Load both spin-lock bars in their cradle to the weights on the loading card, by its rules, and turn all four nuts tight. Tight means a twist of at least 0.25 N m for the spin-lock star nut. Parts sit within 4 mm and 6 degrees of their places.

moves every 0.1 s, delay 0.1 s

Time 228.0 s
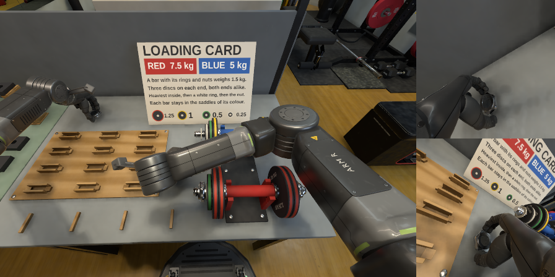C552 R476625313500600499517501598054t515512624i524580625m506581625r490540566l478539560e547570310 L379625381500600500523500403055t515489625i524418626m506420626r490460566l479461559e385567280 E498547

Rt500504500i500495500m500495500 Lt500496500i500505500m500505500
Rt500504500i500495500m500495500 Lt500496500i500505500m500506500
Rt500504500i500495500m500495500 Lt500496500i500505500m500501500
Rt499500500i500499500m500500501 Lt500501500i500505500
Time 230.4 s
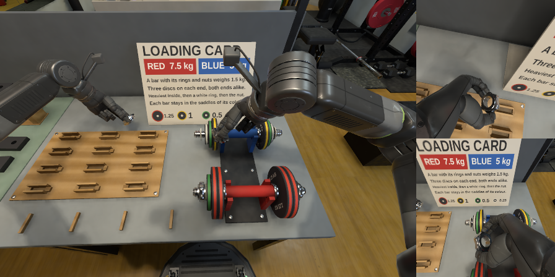C552 R519582324436575482528544585043t516516624i524574625m506576625r490544556l478542551e610564291 L434610355575562476541428443043t515483624i524424625m505427625r490458556l478458551e382565277 E498547

R566493515492508520500 L560498473484483476500
R568497516491509520500 L561499474484483476500
R567502516491509520500 L561499475484483476500
R566506516492508519500 L562500476484484476500
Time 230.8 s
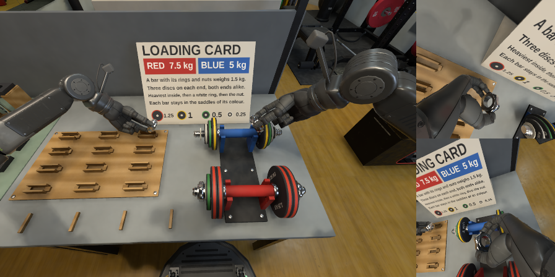C552 R541581329418555483524559577043t516516624i524574625m506576625r490544556l478542551e629564266 L456608347592534484527410466043t515483624i524424625m505427625r490458556l478458551e381571275 E498547

R564512516492508519500 L560501478484484477500
R561518516492508519500 L557501482486485479500e507519499
R555527516491508520500 L546500488489488483500
R545537515491508520500 L532499492492492489500i498514498m501510497r500499499
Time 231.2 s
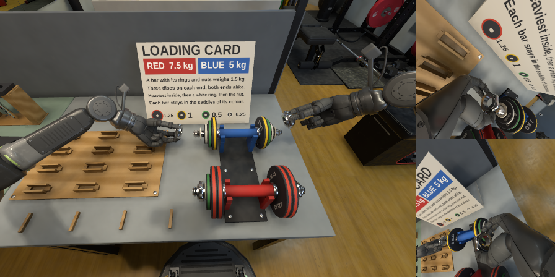C552 R567589338404526488512574566043t516516624i524574625m506576625r490544556l478542551e635562252 L480608340600504500504401489043t515483624i525424625m505427625r490458556l478458551e383578274 E498547

R529544512492508519500 L517500496495495493500
R512547509493508518500e495520503 L507500498
R498540505494506514500e494519505
R492528502496504509500
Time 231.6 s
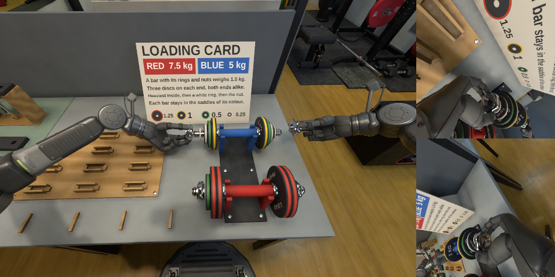C552 R572606342400503496500582558043t516517624i524574625m506576625r490544556l478542551e633569252 L483608340600500504500400492043t515483624i525424626m506426625r490457556l478458551e385581274 E498547

R492515500498502505500
hold
hold
R499498498
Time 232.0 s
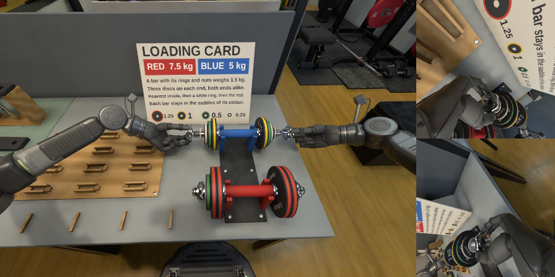C552 R570609342400500497498582557043t516516624i524574625m506576625r490544556l478542551e632572252 L483608340600500504500400492043t515483624i525424626m506426625r490457556l478458551e385581274 E498547

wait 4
R499498499
R498498499 L498499499
R497498499 L497499499
hold
hold
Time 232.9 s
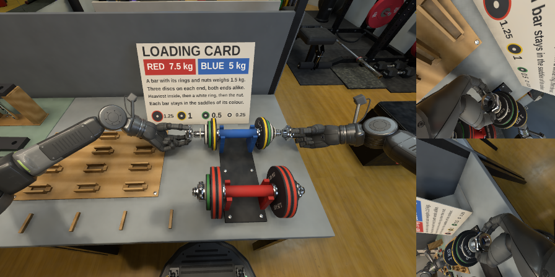C552 R570609342400500497498582557043t516516624i524574625m506576625r490544556l478542551e632572252 L482608340600500503500400492043t515483624i525424626m506426625r490457556l478458551e385581274 E498547

hold
R497497501 L501500496
R494497502499500500500 L503501493
R492497502 L505501493501501500500
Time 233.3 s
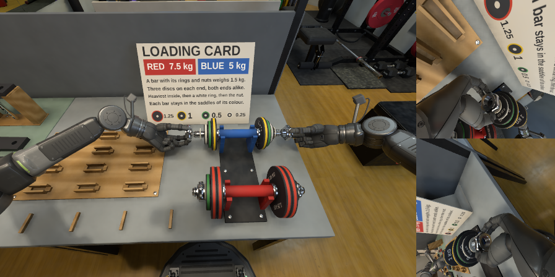C552 R568608343400500497498583556043t516516624i524574625m506576625r490544556l478542551e632572253 L483609339600500503500400492043t515483624i525424626m506426625r490457556l478458551e384581274 E498547

R492498500 L506500496t502478496i497514497
R493499499 L506499498
R493499499498500500500 L506499499503500500500
R495499499484500500500 L504499499516500501500
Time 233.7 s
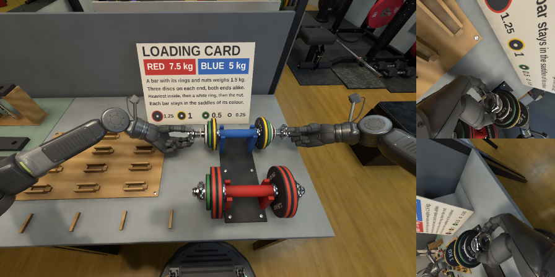C552 R566608343400500497498584554043t515517624i524573625m506576625r490544556l478542551e632573254 L485609338600500503501401488043t515484624i523425625m506427625r490457556l478458551e385581274 E498547

R498498499468500499500 L504500499532500501500
R499499499458500499500 L503500499542500501500
R499499499456500499500 L503499499545500501500
R499499499456499499500 L503499499545500501500
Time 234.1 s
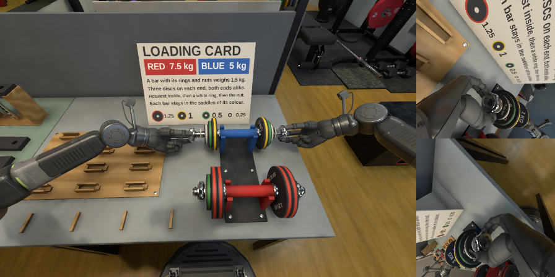C552 R566609343400500498500600509043t515517624i525574625m506576625r490544556l478542551e628573263 L485610339600500503502417445043t516484624i523425625m506428625r490457556l478458551e382585268 E498547

R499499498458499499500 L503499499542501501500
R500498498473500500500 L503498499528501501500
R500498498 L503498498513500500500e500503498
R500498498498500501500 Lt500476495m500508498
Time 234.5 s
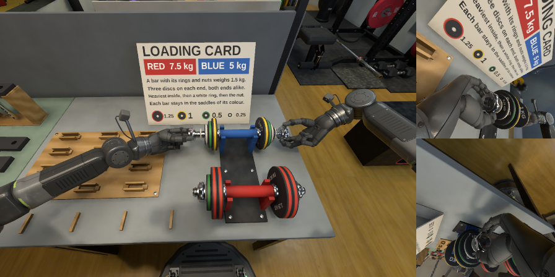C552 R566609342400500497501595470043t516517624i525574625m506576625r490544556l478542551e623574272 L485610339600500503503444417043t516484624i523425625m506427625r490457556l478458551e382588263 E498547

hold
hold
R501498499 L500498498
R503498499t501522495i497488497m501486496 L497498498
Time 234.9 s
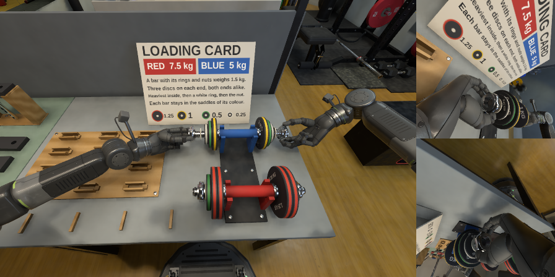C552 R566609342400500497501595470043t516517624i525574625m506576625r490544556l478542551e623574272 L485610339600500503503445417043t516484624i523424625m506427625r490457556l478458551e381587263 E498547

L497498498
hold
hold
R502494499t500517497i498491498m500489497e501495501 L499496496t500483497i499511498m501507498
R501491500t500506499i499497499m500496499 L501493493t500494499i500504499m500503499
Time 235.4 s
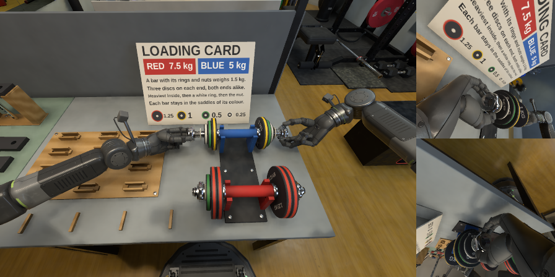C552 R566609342400500497501595470043t516517624i524574625m507576625r490544556l478542551e623574273 L485609338600500503503445417043t516483624i523424625m506427625r490457556l478458551e380587263 E498547

R500486501501500500500t500499500i500501500m499500500 L503490490t500501500i499500500m499500500
R499483499t500497500m500499500 L505485489t500503500i500501500m500501500
R498479488t500495500i499497500m500497499 L505476494500501499500t500504500i500502500m501501500
R497476479t500495500i498494500m500495499 L506467500t500504500i500503500m501504499
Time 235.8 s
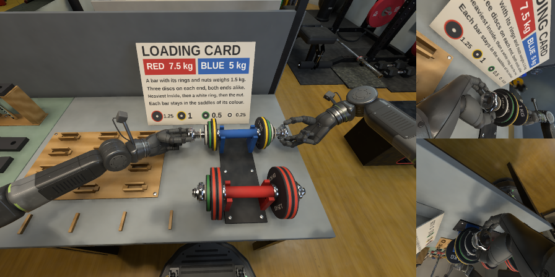C552 R566605341400501497502595470056t516516624i526589625m507587626r490544556l478542551e624572270 L485607336600501504504443418055t515484624i524415626m505414627r490457556l478458551e380587260 E498547

R497473479502501501500t500494500i498492500m500496499r500499501l500499501 L506463497t500506500i499502500m501504499r500501501l500501501
R498473488t499491500i498491500m500505499r500499502 L506471489500501499500t500509500i500494500m501505498r500501502
R498477502i500490500m500506500r500499505l500499504 L504484481i500494500m499506498r500500505l500501504
R497483515501500500500i500493500r500497505l501497505 L502496477m498506498r500501504l501501504
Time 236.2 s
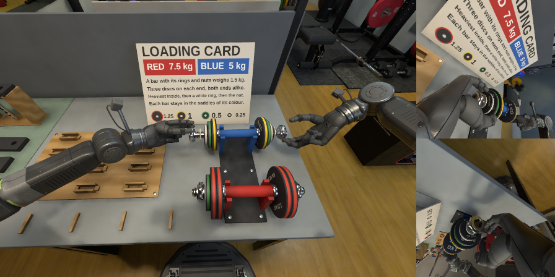C552 R565595337400500497501596472063t516508624i523586625m506586625r490542558l478541552e627568268 L487595335600500503503445417066t515493624i523414626m509410625r490458558l478460552e379586263 E498547

R497492525r500498506l501499506 L501509475t500501500r500501507l501501506
R497498531501500500500r500499505 L501520474497500500500m497503500
R496509532i503504501r500500504l500501503 L502531478r500501504l501501504
R496517531501500500500i503507501 L503536485m497493502r500500502l500500502
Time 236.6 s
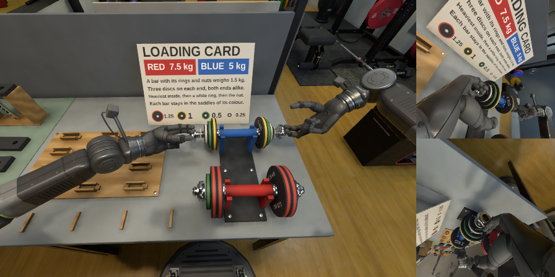C551 R565593347400500497501596472060t515506624i523581625m504581624r490540565l478540558e622570278 L487599326600500504503445417059t515494624i524417626m507423623r490459565l479461558e378589257 E498547

R496525524i502506500m502507501l501500501 L503534498497501500500m497489502r500500501
R495528514i501504500m502513502 L502527509i500489499m498493501
R494527499i500502500m502516502 L501516518i501488499m500497500e504497515
R494522486501500500500i499501500m501517502l500499500 L500504522499500500500i502487499m501500500e504492520
